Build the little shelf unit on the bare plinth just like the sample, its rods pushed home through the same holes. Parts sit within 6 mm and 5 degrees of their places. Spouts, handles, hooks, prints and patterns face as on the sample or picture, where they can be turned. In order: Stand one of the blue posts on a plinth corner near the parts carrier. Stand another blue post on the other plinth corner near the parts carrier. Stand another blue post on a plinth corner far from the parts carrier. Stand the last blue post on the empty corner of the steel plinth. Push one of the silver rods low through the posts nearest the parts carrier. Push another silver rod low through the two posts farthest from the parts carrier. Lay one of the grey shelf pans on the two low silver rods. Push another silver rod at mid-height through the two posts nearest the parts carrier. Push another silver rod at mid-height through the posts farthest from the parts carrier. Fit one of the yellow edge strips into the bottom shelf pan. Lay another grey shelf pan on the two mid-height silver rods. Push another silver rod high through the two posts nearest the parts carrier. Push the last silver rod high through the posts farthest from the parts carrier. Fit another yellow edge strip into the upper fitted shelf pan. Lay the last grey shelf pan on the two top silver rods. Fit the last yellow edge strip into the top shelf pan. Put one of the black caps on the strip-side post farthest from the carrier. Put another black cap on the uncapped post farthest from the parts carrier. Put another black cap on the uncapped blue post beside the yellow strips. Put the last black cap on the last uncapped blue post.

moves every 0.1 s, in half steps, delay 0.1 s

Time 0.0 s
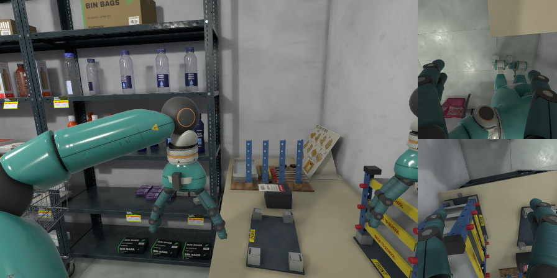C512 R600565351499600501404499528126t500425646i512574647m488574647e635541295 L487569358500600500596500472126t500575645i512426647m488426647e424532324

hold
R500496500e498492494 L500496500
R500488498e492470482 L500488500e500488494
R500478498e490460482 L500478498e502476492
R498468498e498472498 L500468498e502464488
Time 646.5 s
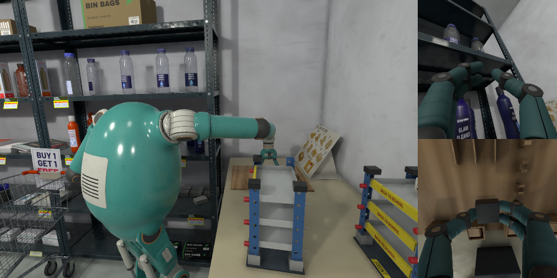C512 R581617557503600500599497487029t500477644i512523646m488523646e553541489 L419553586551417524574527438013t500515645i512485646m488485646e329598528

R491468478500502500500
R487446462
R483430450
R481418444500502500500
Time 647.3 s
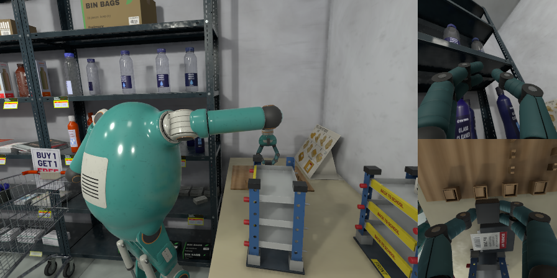C512 R575590538503600500599497485029t500477644i512523646m488523646e558522463 L419553586551417524574527438013t500515645i512485646m488485646e329598528

R481416442500504500500
R479412443
R479416443
R480416440498502500500
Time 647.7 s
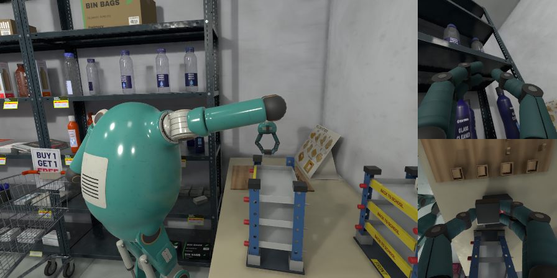C512 R570571525504600500599496483029t500477644i512523646m488523646e556513449 L419553586551417524574527438013t500515645i512485646m488485646e329598528

R480414440
R478414441498502502500
R479416443500502502500
R480416440
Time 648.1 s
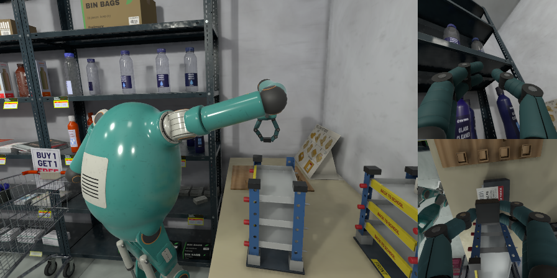C512 R566552512504600499598496482029t500477644i512523646m488523646e551507438 L419553586551417524574527438013t500515645i512485646m488485646e329598528

R482422434498502500500
R490438422498504500500
R498460410
R510492404
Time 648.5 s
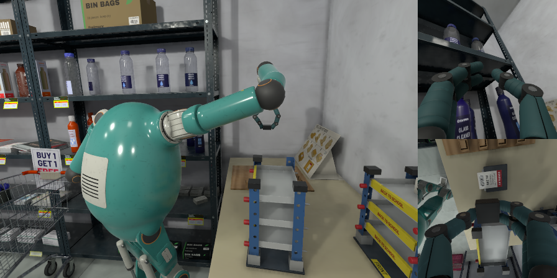C512 R564537497504600499598496480029t500477644i512523646m488523646e544503425 L419553586551417524574527438013t500515645i512485646m488485646e329598528

R520518401500502500500
R524532403500504500500
R524536405e442498435
R526540405498502500500
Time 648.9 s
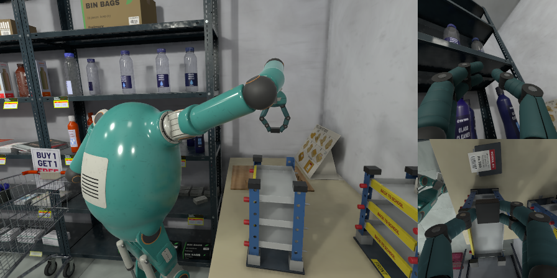C512 R568541475504600499597496478029t500477644i512523646m488523646e532502409 L419553585551417524574527438013t500515645i512485646m488485646e329598528

R526542407t500525490i500479492m500478492
R524548419500502500500
R520550439
R513544474
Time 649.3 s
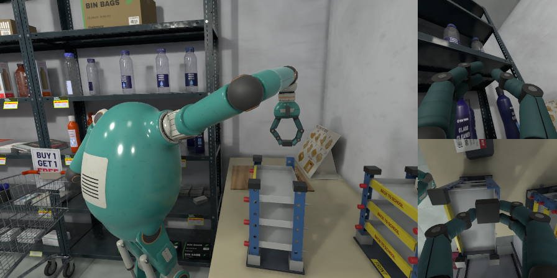C512 R574551457504600500597496477029t500477645i512523646m488523646e522501401 L419553585551417524573527438013t500515645i512485646m488485646e329598528

R508536500
R504522508
hold
hold
